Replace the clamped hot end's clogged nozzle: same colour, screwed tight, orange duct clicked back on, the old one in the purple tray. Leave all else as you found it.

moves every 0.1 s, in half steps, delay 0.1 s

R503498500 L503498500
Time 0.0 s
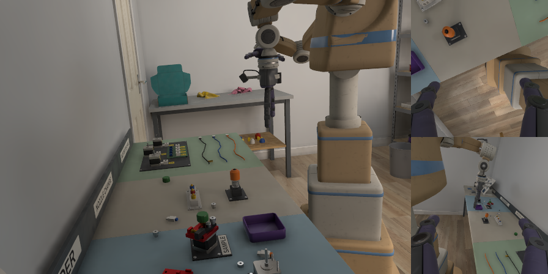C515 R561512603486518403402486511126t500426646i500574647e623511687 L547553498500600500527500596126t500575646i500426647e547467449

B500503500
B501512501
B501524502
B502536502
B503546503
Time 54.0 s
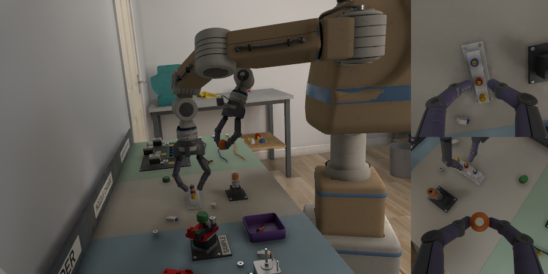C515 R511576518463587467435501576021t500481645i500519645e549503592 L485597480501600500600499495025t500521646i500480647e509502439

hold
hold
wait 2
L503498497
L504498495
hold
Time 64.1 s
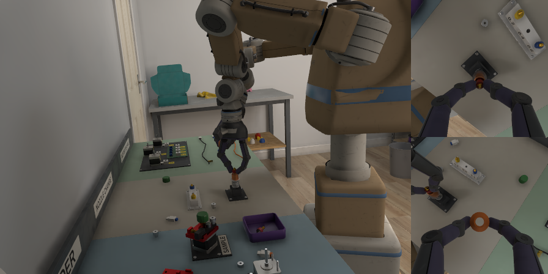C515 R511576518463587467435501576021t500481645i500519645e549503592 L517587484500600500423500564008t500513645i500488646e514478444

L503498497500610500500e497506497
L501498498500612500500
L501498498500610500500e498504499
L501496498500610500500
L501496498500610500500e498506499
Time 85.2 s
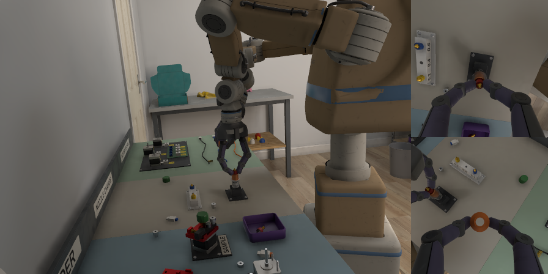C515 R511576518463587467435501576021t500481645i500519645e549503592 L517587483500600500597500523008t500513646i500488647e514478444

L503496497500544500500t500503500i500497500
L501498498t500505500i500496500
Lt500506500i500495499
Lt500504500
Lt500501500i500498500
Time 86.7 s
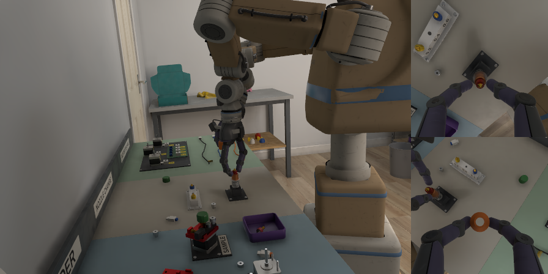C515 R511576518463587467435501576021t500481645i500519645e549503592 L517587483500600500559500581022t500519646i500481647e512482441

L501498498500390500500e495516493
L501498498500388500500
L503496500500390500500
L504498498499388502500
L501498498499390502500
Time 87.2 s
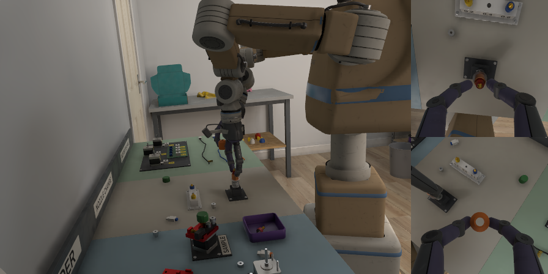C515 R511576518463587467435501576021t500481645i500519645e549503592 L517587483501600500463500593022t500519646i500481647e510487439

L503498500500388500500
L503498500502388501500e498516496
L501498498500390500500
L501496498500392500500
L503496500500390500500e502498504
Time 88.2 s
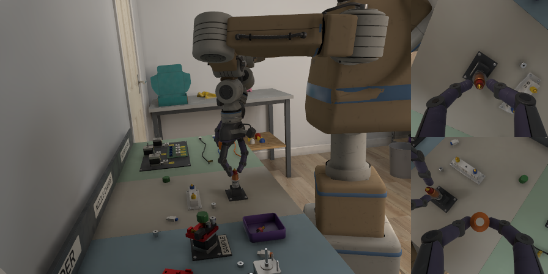C515 R511576518463587467435501576021t500481645i500519645e549503592 L517587483500600500432500426022t500519646i500481647e509493437

L503496500500388500500e498498499
L501498498500388500500
L503498500500398500500t500494500i500505500e498500499
L503498500502412501500e500494500
L503496500502440501500t500494500i500505500
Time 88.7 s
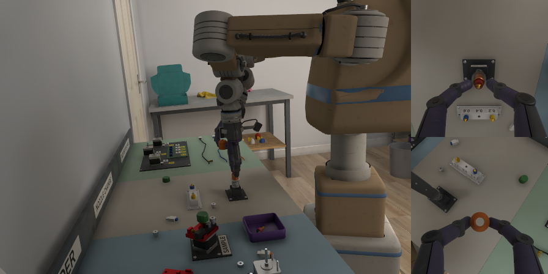C515 R511576518463587467435501576021t500481645i500519645e549503592 L517587483501600500523500403019t500518646i500482647e509493437

L503498500500470500500t500494500i500506500
Lt500499499i500501499
L501498498t500494497i500510496
Lt500488494i500519491
L501498498500516500500t500483492i500524488
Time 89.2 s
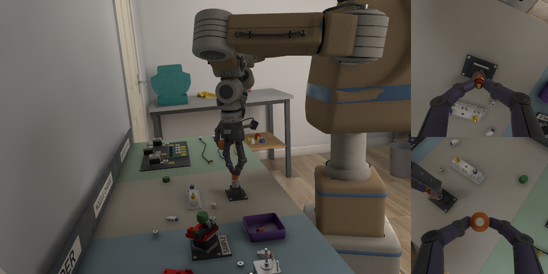C515 R511576518463587467435501576021t500481645i500519645e549503592 L517587483500600500548500412010t500513646i500486647e509492437

L503496500500544500500
L503496500500574500500e504482508
L503496500500596500500
L503496500500608500500
L503496500500612500500
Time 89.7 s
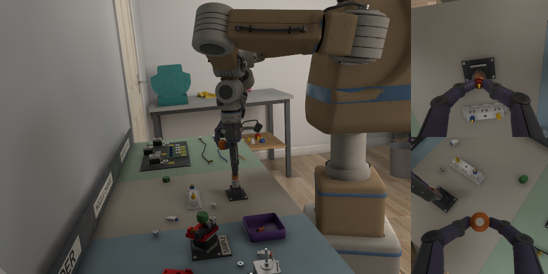C515 R511576518463587467435501576021t500481645i500519645e549503592 L517587483500600500493500400008t500512646i500487646e510490438

L503496500500614500500
L503496500500614500500e507478511
L503496500500616500500
L504496498500616500500
L504496498500614500500e508480512
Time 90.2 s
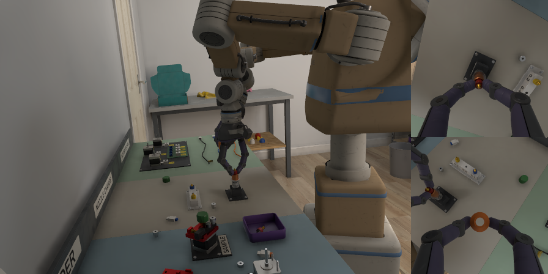C515 R511576518463587467435501576021t500481645i500519645e549504592 L517587483500600500411500455008t500512646i500487646e511485440

L504496498500614500500
L504496498500614500500
L504496498500616500500
L504496498500616500500e510482516
L503496497500614500500e507490511
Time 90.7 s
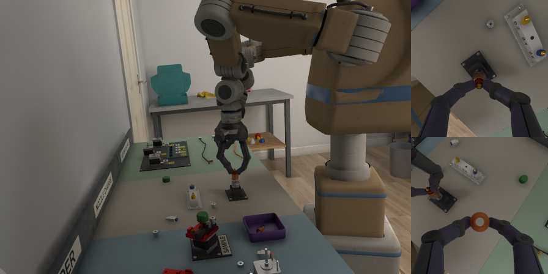C515 R511576518463587467435501576021t500481645i500519645e549503592 L517587484500600500416500554008t500512646i500487646e513480443

L503496497500614500500
L503498497500612500500e500502500
L503496497499604502500e497506497
L503496497499588502500
L503498497500574500500
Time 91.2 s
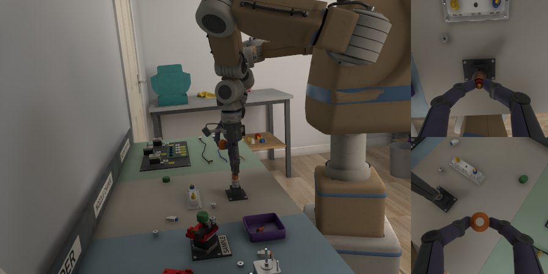C515 R511576518463587467435501576021t500481645i500519645e549503592 L517587484500600500498500600008t500512646i500487646e514478444

L503496497500564500500e495510493
L503496497500546500500
L501496496500520500500
hold
hold
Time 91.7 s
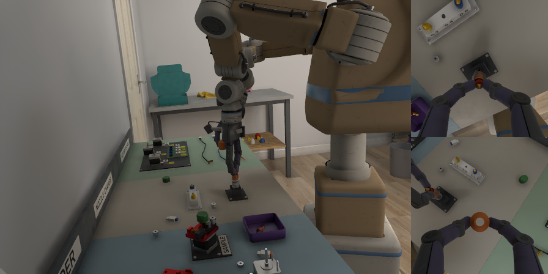C515 R511576518463587467435501576021t500481645i500519645e549503592 L517587484500600500537500593008t500512646i500487646e514479443

L503496497500516500500t500481490i500527486
L503496497500532500500t500471483i500539474
L503496497500540500500t500469480i500542470
L503496497499540502500i500542470
L503496497499540502500t500469480e497506497
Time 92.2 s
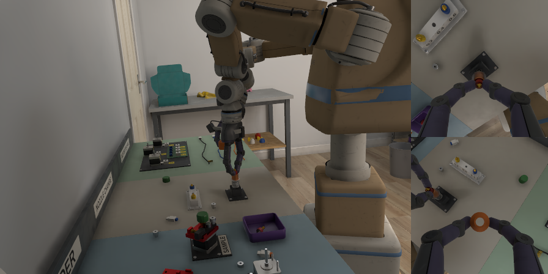C515 R511576518463587467435501576021t500481645i500519645e549503592 L517587484500600500557500582007t500511645i500488646e514478444

L501496496500540500500
L501496496500540500500
L500496497500542500500
L500496497500540500500
L500496497500538500500
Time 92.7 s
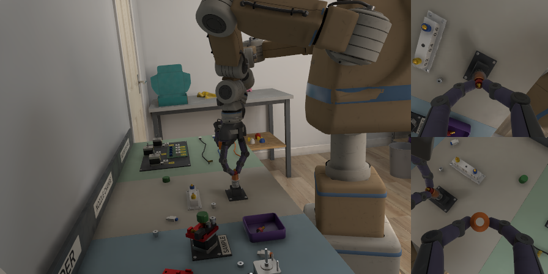C515 R511576518463587467435501576021t500481645i500519645e549503592 L517587484500600500583500556007t500511645i500488646e514478444

L500496497500530500500
L500496497500520500500
L500496497500514500500
L501496498500514500500e495508493
L501496498500514500500
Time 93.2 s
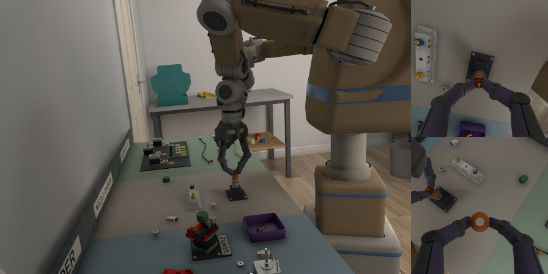C515 R511576518463587467435501576021t500481645i500519645e549503592 L517587483500600499593500536007t500511645i500488646e515477445

L500496500501514498500e493510489
L500496500501524498500
L500496500502532501500
L503498500500492500500
L502498501
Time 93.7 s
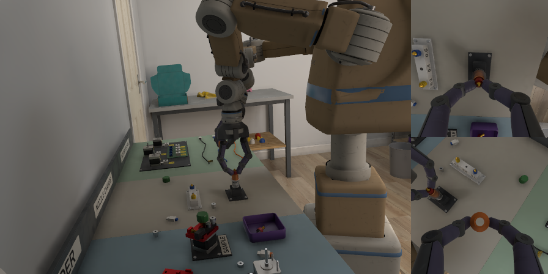C515 R511576518463587467435501576021t500481645i500519645e549503592 L517587483500600500598500519006t500511645i500488646e514479444

Lt500470481i500543469
L502498501500498500500
hold
Lt500481490i500529484
Lt500497499i500506498
Lt500502500i500498500
Lt500504500i500496500
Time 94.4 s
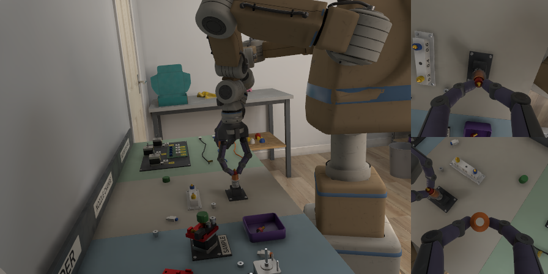C515 R511576518463587467435501576021t500481645i500519645e549503592 L518587483500600499596500529009t500512645i500487646e514479444

L502490501t500507500i500493500
L501472498t500508500i500493500
L496454492500498503500i500496500
L481442479502490507500
L463442464504482511500
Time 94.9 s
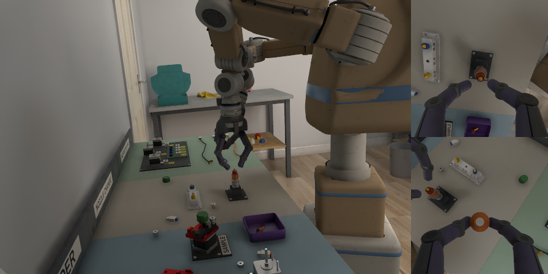C515 R511576518463587467435501576021t500481645i500519645e549503592 L516581482499600500595501530025t500521645i500479646e514475442

L447452445506476515500t500500501
R502498491500498500500 L440466435506472518500
R506498474500496500500 L440472432507470519500e498494421
R511498452500492500500 L444474433509470518500e500502419
R515498432502486501500 L448476431510468519500e502510413
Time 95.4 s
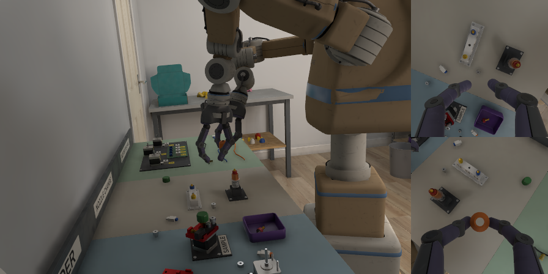C515 R511577514463587466433501575021t500481645i500519645e548504590 L501571468484599504584512552026t500522646i500479646e515468424

R518498419502482501500 L454478430510470519500e505516416
R519498414500482500500 L461480437510472519500e508518421
R519498414500482500500 L466482443512474517500e510522428
R519500417500482500500 L476486454510478513500e510524441
R517508426499484502500 L482488465507484511500e510518454
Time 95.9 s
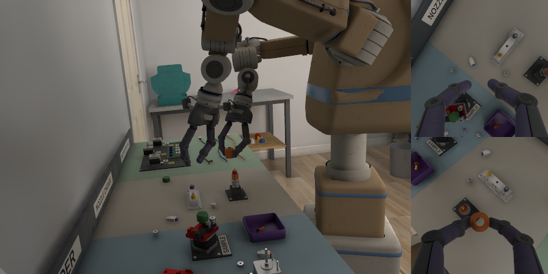C515 R515577493469587462423500563021t500481645i500519645e543504574 L489566451468594508566516573026t500522646i500479646e517472402

R512526451499490502500 L491492477505488507500
R508538478 L495494488503492505500
R504534495
R503522503
R503508503
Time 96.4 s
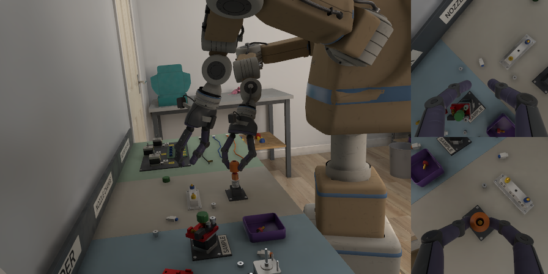C515 R517584483471587460419500559021t500481645i500519645e542509564 L486565446463592509559517579026t500522646i500479646e519474394

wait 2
R502498501
hold
L503496503
L503496505
hold
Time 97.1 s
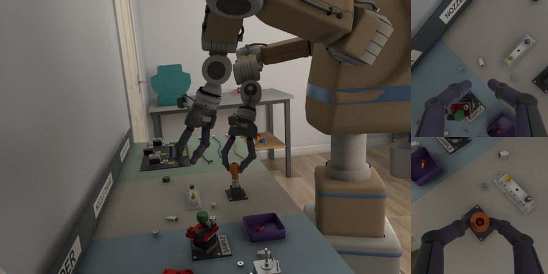C515 R517585483471587460419500559021t500481645i500519645e542510564 L487565446463592509559517579026t500522646i500479646e519474394

hold
L503498500
hold
R503500503
R503504503
R503508503
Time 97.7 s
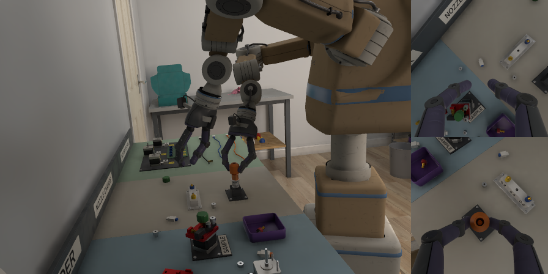C515 R517586483471587460419500559021t500481645i500519645e542510564 L487565446463592509559517579026t500522646i500479646e519474394

R502510501
R502512501
R503514503
R503514503
R502514501
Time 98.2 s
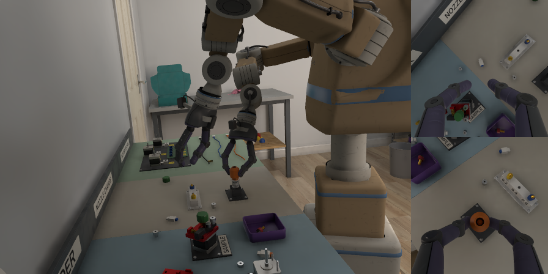C515 R517589484471587460419500559021t500481645i500519645e543512564 L487565446463592509559517579026t500522646i500479646e519474394

R503512500
R503512503
R503514503
R503516503
hold
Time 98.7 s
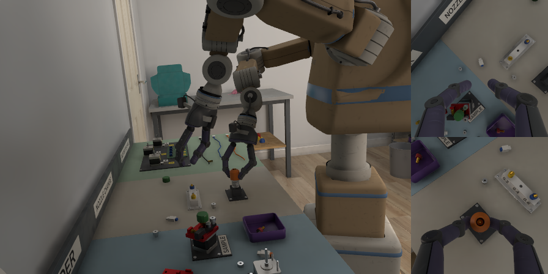C515 R517591484470586459419500559021t500482644i500519645e543514564 L487565446463592509559517579026t500522646i500479646e519474394

hold
R503506503t500533481i500452467
R503500503t500530484i500455472
R502496501t500528486i500458475
R502494501t500527487i500460477
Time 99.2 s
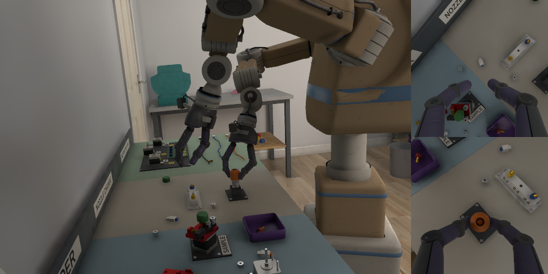C515 R517591484471587460419500559021t500481644i500519645e543514564 L486565446463592509559517579026t500522646i500479646e519474394

R503494503t500526488i500461479
Rt500525488i500463480
Rt500524489i500465482
Rt500523490i500466483
Rt500517493i500474489
Rt500506498i500491497
R503496500t500499500i500501500
Rt500497500i500503500
R503494503t500496500i500504500
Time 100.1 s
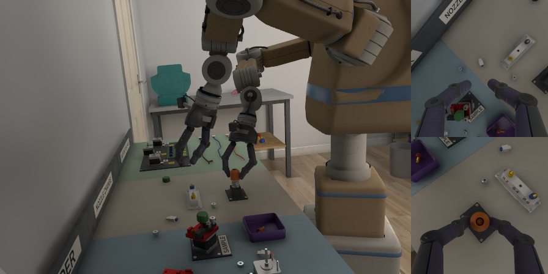C515 R517590484471587460419500559026t500479645i500521646e543513564 L487565446463592509559517579026t500522646i500479646e519474394

R506484508t500488500i500512500
R511470515
R516450521t500493501i500507501
R521438525
R521432525i500501500
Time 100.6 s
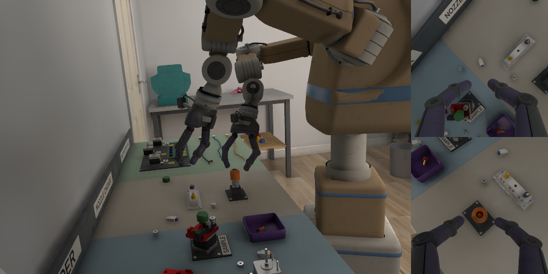C515 R519583487470587460419500559049t500467646i500533647e542509567 L487565446463592509559517579026t500522646i500479646e519474394

R519430524
R516438521
R514452517
R510464513
R506474508
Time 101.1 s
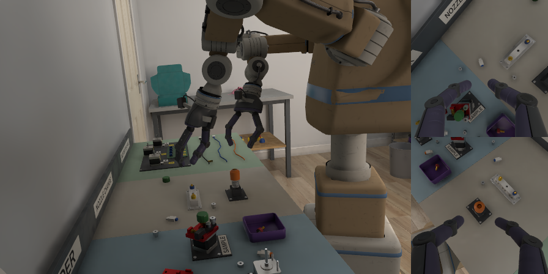C515 R523568492471587460419500559050t500467646i500533646e543498572 L487565446463592509559517579026t500522646i500479646e519474394

R506486505
hold
hold
R502496501
hold
hold
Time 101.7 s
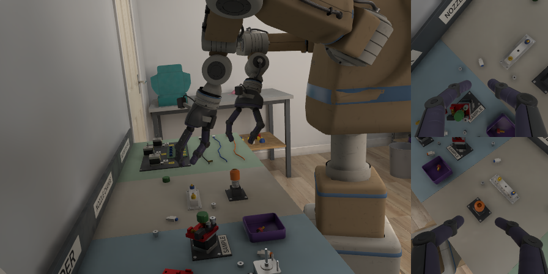C515 R524566493471587460419500559050t500467646i500533646e543496573 L487565446463592509559517579026t500522646i500479646e519474394

hold
hold
hold
hold
hold
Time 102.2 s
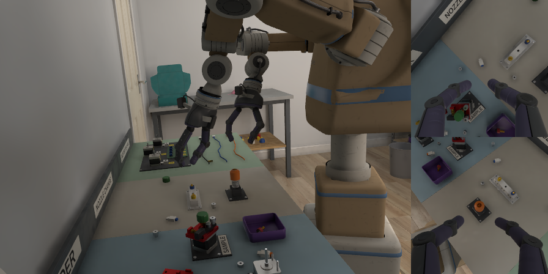C515 R524566493471587460419500559050t500467646i500533646e543496573 L487565446463592509559517579026t500522646i500479646e519474394

hold
hold
hold
hold
hold
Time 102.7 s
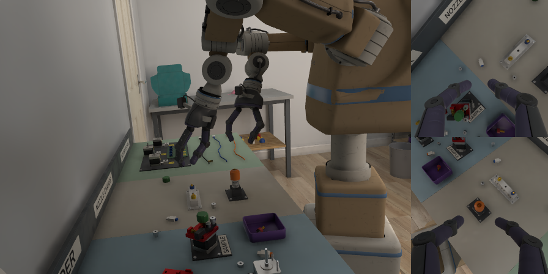C515 R524566493471587460419500559050t500467646i500533646e543496573 L487565446463592509559517579026t500522646i500479646e519474394

done
